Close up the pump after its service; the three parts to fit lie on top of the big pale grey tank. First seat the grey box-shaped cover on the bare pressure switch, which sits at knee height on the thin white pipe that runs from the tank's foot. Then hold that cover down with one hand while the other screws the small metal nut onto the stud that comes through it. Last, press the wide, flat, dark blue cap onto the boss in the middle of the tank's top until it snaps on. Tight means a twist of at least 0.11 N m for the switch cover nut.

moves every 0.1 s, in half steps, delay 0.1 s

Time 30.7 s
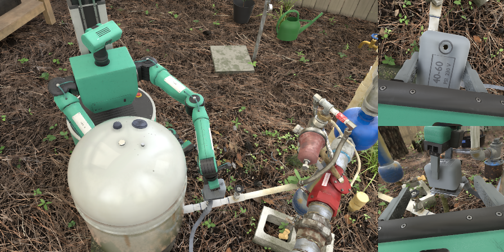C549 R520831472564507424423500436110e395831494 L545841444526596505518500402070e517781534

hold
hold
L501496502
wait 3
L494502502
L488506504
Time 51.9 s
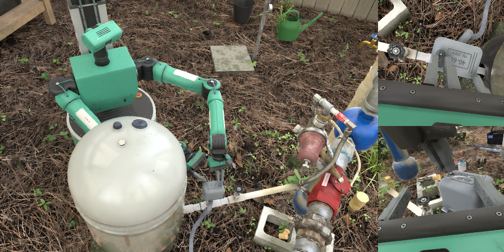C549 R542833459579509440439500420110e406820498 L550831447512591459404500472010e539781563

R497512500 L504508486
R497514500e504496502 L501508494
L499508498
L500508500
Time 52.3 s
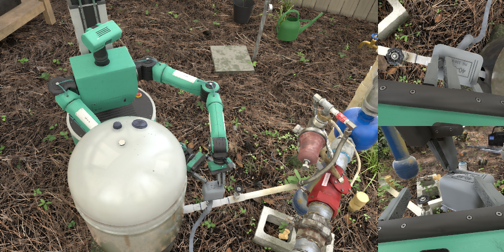C549 R542834459579507440440498420110e406820498 L551833445512591459404500472010e538782561

R497512500 L500506500
L500504500
L500506500
L500508500
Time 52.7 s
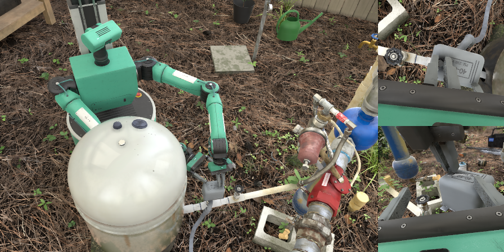C549 R542834459579507440440497420110e406820498 L551834445512590459404500472010e537783561

L500510500
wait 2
L500510500500516500500
L498510501500532500500
L498510501502540499500
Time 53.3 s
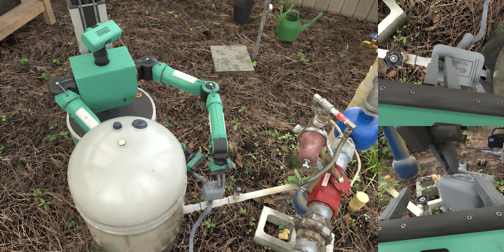C549 R542834459579507440440497420110e406820498 L551834445507590457401500483010e538784561

L498510501502540499500
L498510501502538499500
L498510501502536499500
L498510501502524499500
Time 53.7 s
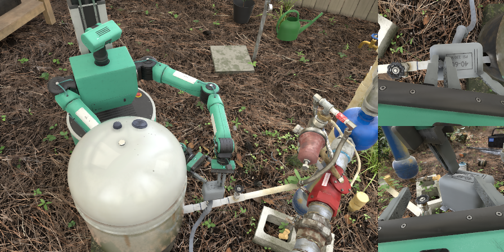C549 R542834459579507440440497420110e406820498 L550834445496590457401500510010e537786560

L500508500
L500502500
L500494500
hold
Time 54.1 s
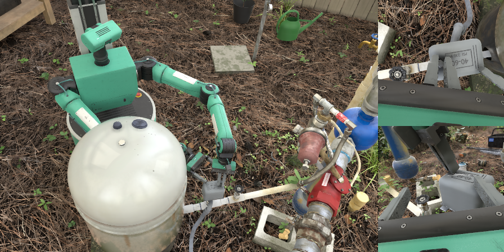C549 R542834459579507440440497420110e406820498 L550834445494591458401500514010e537786560

hold
L500492500500500500512
hold
hold
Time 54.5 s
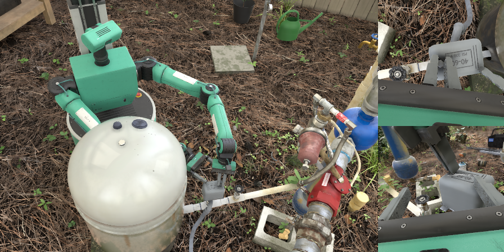C549 R542834459579507440440497420110e406820498 L550833445494591458401500514022e537785560

L498500501
L498500501502500499500
L498500501509500498500
L498500501520500497500
L498502501527500496500
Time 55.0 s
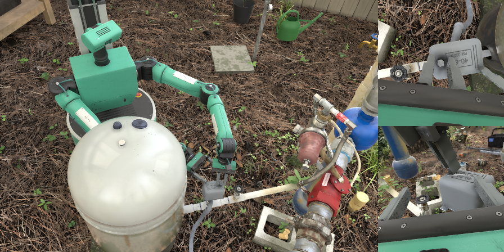C549 R542834459579507440440497420110e406820498 L550833445495592462401500514022e535784556

L500502503531500493500
L499504506533500494500
L498502504533500494500
L498504504531498493500
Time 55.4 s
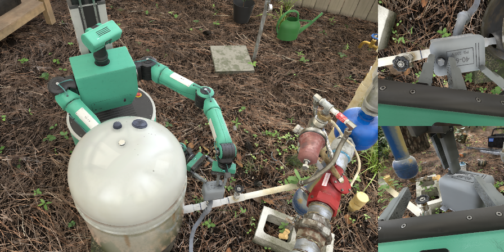C549 R542834459579507440440497420110e406820498 L551834445498599483401501515022e525781543

L497502503525492496500
L498500501513456500500
L498500501504416502500
L501500502498396501500
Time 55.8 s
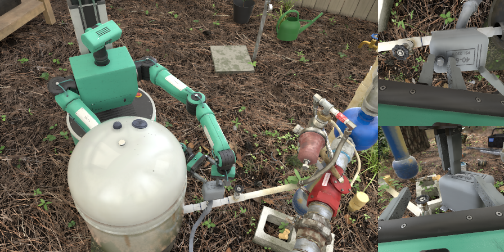C549 R542834459579507440440497420110e406820498 L550834446501600498400501494022e518780535

L498500501498392501500
L498498501498392501500
L498498501500392503500
L498498501500390503500
